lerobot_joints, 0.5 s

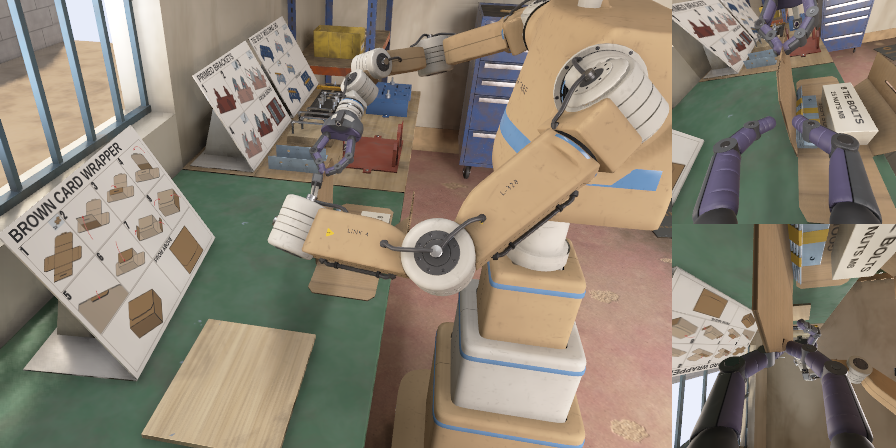R joints 62 31 -69 90 -42 7 -31, 458 -9 177, 16 85 -50, -98 21 4, 0, tips 0 -6 144, 0 8 144. L joints 44 29 -34 68 -70 14 102, 460 101 131, 12 -91 -40, -99 -6 -14, 18, tips 0 18 146, 0 -17 146. Torso joints 536. Base. Camera 259 987 664, 15 -84 -52, -98 -19 2
{"right_j1.pos": 62.1, "right_j2.pos": 31.3, "right_j3.pos": -69.3, "right_j4.pos": 89.5, "right_j5.pos": -41.8, "right_j6.pos": 7.2, "right_j7.pos": -31.0, "right_grip.pos": 0, "right_thumb_x.pos": 0.0, "right_thumb_y.pos": -5.8, "right_thumb_z.pos": 143.9, "right_index_x.pos": 0.0, "right_index_y.pos": 8.1, "right_index_z.pos": 144.3, "left_j1.pos": 43.6, "left_j2.pos": 28.8, "left_j3.pos": -34.5, "left_j4.pos": 68.3, "left_j5.pos": -70.1, "left_j6.pos": 14.4, "left_j7.pos": 101.5, "left_grip.pos": 15, "left_thumb_x.pos": 0.0, "left_thumb_y.pos": 17.7, "left_thumb_z.pos": 146.1, "left_index_x.pos": 0.0, "left_index_y.pos": -17.2, "left_index_z.pos": 146.2, "t1.pos": 535.6, "forward.pos": 0.0, "left.pos": 0.0, "turn_left.pos": 0.0}

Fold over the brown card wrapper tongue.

{"right_j1.pos": 62.2, "right_j2.pos": 31.7, "right_j3.pos": -69.0, "right_j4.pos": 90.6, "right_j5.pos": -42.0, "right_j6.pos": 6.7, "right_j7.pos": -30.2, "right_grip.pos": 24, "right_thumb_x.pos": 0.0, "right_thumb_y.pos": -25.3, "right_thumb_z.pos": 144.8, "right_index_x.pos": 0.0, "right_index_y.pos": 25.3, "right_index_z.pos": 145.6, "left_j1.pos": 42.5, "left_j2.pos": 26.1, "left_j3.pos": -31.9, "left_j4.pos": 69.4, "left_j5.pos": -70.8, "left_j6.pos": 10.3, "left_j7.pos": 114.0, "left_grip.pos": 1, "left_thumb_x.pos": 0.0, "left_thumb_y.pos": 8.1, "left_thumb_z.pos": 146.1, "left_index_x.pos": 0.0, "left_index_y.pos": -8.1, "left_index_z.pos": 147.0, "t1.pos": 535.6, "forward.pos": 0.0, "left.pos": 0.0, "turn_left.pos": 0.0}
